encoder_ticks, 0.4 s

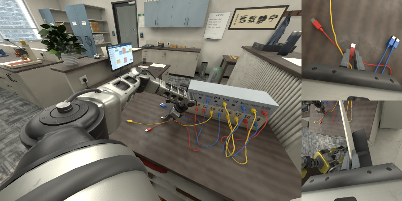R joints 131 65 -121 81 -41 88 -35, 453 -324 327, 4 58 -82, 77 -54 -35, 4. L joints 83 46 -111 76 76 -92 154, 447 404 26, -27 46 -85, 87 50 0, 14. Torso joints 460. Base. Head 55 35. Camera 91 72 500, 47 67 -57, 82 -57 0
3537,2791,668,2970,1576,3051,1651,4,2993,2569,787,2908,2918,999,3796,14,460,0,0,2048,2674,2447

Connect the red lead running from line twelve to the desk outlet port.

3532,2793,667,2971,1579,3048,1648,0,3089,2603,812,3020,2919,906,3760,0,466,0,0,2048,2674,2447
